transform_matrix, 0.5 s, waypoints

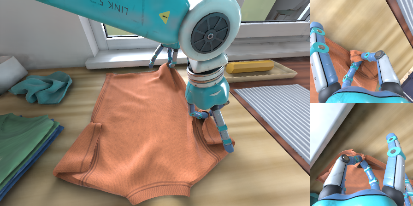R 551 -128 59, 12 -1 -99, -99 1 -12, 0, tips 0 -8 121, 75 0 122, 0 5 118, -75 0 122. L 323 -177 23, -1 -37 -93, -1 -93 37, 2, tips 0 9 119, 94 0 110, 0 -6 118, -95 0 110. Base. Head -8 45. Camera 158 -11 254, 70 -10 -71, -14 -99 0
right matrix: -0.014 -0.992 0.123 0.551 -1.000 0.013 -0.008 -0.128 0.006 -0.123 -0.992 0.059; gripper: 0.000; thumb: 0.000 -0.008 0.121; index: 0.075 0.000 0.122; middle: 0.000 0.005 0.118; ring: -0.075 0.000 0.122
left matrix: 1.000 -0.014 -0.007 0.323 -0.015 -0.929 -0.369 -0.177 -0.001 0.369 -0.929 0.023; gripper: 0.002; thumb: 0.000 0.009 0.119; index: 0.094 0.000 0.110; middle: 0.000 -0.006 0.118; ring: -0.095 0.000 0.110
base: 0.000 0.000 0.000
head: -0.140 0.785

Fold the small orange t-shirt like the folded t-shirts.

right matrix: -0.013 -0.994 0.111 0.551 -1.000 0.012 -0.007 -0.127 0.005 -0.111 -0.994 0.059; thumb: 0.000 0.017 0.100; middle: 0.000 -0.025 0.089; ring: -0.076 0.000 0.122
left matrix: 1.000 -0.010 -0.014 0.324 -0.015 -0.928 -0.373 -0.172 -0.009 0.373 -0.928 0.022; gripper: 0.006; thumb: 0.000 0.009 0.123; index: 0.097 0.000 0.108; middle: 0.000 -0.009 0.123; ring: -0.096 0.000 0.108
base: -0.001 0.000 0.000
head: -0.142 0.783
